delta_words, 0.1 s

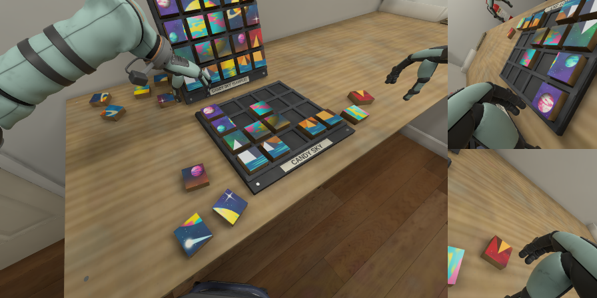R 450 249 387, 0 100 0, 7 0 100, 61, tips 12 2 105, 18 76 105, 4 76 105. L -91 258 385, -5 99 16, -94 1 -33, 61, tips 13 -2 105, 18 -76 106, 3 -76 105. Base. Head 4 32. Camera 333, -2 79 61, 100 3 0

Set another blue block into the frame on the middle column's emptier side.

R right 0 open 1t500500500i500500500m500500500 L left 66 away 17 tipaway 1 cw 3 tipleft 1 open 1t500500500i500499500m500500500 B500500500 E500500
